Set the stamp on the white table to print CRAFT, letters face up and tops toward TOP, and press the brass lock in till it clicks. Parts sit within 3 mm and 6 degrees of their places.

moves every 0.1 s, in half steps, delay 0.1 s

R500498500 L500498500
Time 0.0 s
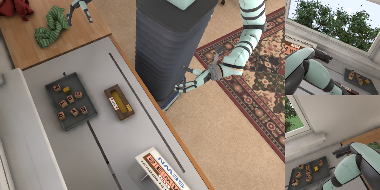C566 R437660406508555417403522505081t513490603i518589604m503590605e475670502 L539663342413536533538509592081t513510603i518411604m503411605e629661407

B501504502
B503514508
B505528516
B506540523
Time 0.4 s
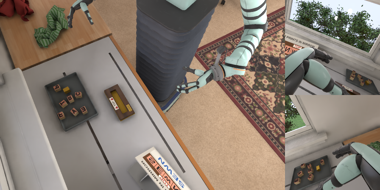C566 R439660403509554417403522504081t513490603i518589604m503590605e477670499 L542662340412536531537509592081t513510603i518411604m503411605e631661406

B508550529
B509556532
B510559534
B509558533
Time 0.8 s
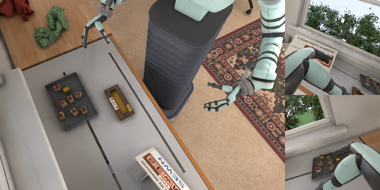C566 R460660374517555418403522495081t513490603i518589604m503590605e486670477 L568663321410536524529509595081t513510603i518411604m503411605e648661397

B508552530
B507543525
B506532519
B504520511
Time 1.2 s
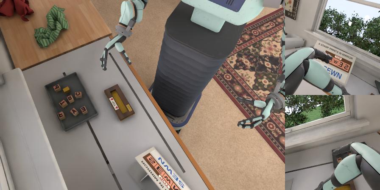C566 R480660350523555420403522487081t513490603i518589604m503590605e498670455 L593663306408535516520509598081t513510603i518411604m503411605e666661389

hold
hold
hold
hold
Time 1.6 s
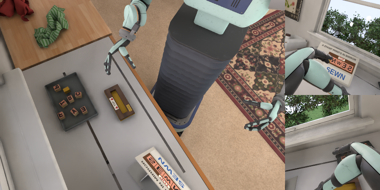C566 R482660348524555420404522486081t513490603i518589604m503590605e501669450 L596663305408536515519509598081t513510603i518411604m503411605e671661387

hold
hold
hold
hold
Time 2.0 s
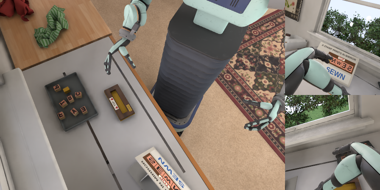C566 R483660348524555420403522486081t513490603i518589604m503590605e501670450 L596663305408536515519509598081t513510603i518411604m503411605e671661387

hold
hold
R498504501e517512493 L498502501e513498495
R500514500e540530485 L500514500e528496489
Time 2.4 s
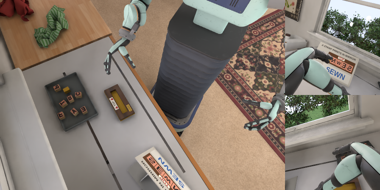C566 R482660348525555420404522485081t513490603i518589604m503590605e503671449 L596663305408536515519509598081t513510603i518411604m503411605e672660387

R502528499e550546480 L502528499e535504486
R502538499e549554478 L502540499e533512485
R499548498e549556481 L500548500e526520486
R497550499e545552483 L497548499e521522489
